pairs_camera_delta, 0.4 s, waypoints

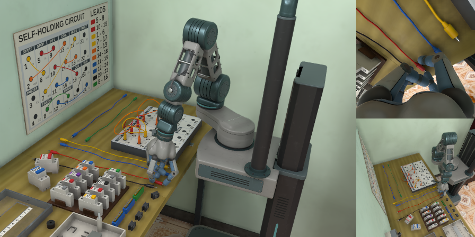R -85 215 1464, -23 91 34, 89 33 -30, 0, tips 0 28 121, 20 0 157, 0 45 157, -20 0 157. Base. Camera 870, 6 -88 -47

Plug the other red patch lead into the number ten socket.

position x=-1 y=+5 z=+2 rotation rx=+0.0 ry=+0.0 rz=+0.1 thumb thumb_x=+0 thumb_y=+0 thumb_z=+0 index index_x=+0 index_y=+0 index_z=+0 middle middle_x=+0 middle_y=-1 middle_z=+1 ring ring_x=+0 ring_y=+0 ring_z=+0 | base forward=+0 left=+0 turn_left=+0.0
